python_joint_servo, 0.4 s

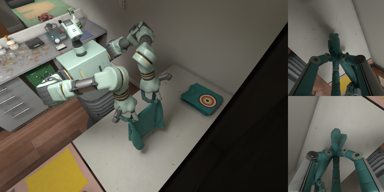R joints 124 11 -101 60 -107 118 8, 590 -71 308, 18 0 -98, -98 0 -18, 2, tips 0 -10 143, 7 5 142, -7 5 142. L joints 130 9 -114 60 -91 108 10, 589 71 309, 19 0 -98, 98 0 19, 0, tips 0 12 144, 4 -4 141, -6 -4 142. Torso joints 243. Base. Camera 896 -237 901, -48 39 -78, 69 72 -6
right.servo_j([2.158, 0.190, -1.762, 1.041, -1.870, 2.063, 0.134])
right.gripper.move(0.002)
right.move_thumb(0.000, -0.010, 0.143)
right.move_index(0.007, 0.005, 0.142)
right.move_middle(-0.007, 0.005, 0.142)
left.servo_j([2.264, 0.160, -1.997, 1.051, -1.581, 1.884, 0.178])
left.gripper.move(0.000)
left.move_thumb(0.000, 0.012, 0.144)
left.move_index(0.004, -0.004, 0.141)
left.move_middle(-0.006, -0.004, 0.142)
torso.move(0.243)
base.move(0.000, 0.000, 0.000)

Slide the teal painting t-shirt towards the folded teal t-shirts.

right.servo_j([2.165, 0.189, -1.763, 1.042, -1.869, 2.069, 0.132])
right.gripper.move(0.022)
right.move_thumb(0.000, 0.013, 0.128)
right.move_index(-0.020, -0.011, 0.118)
right.move_middle(0.020, -0.011, 0.119)
left.servo_j([2.268, 0.152, -2.004, 1.032, -1.577, 1.909, 0.154])
left.gripper.move(0.024)
left.move_thumb(0.000, -0.012, 0.128)
left.move_index(-0.021, 0.012, 0.118)
left.move_middle(0.021, 0.012, 0.117)
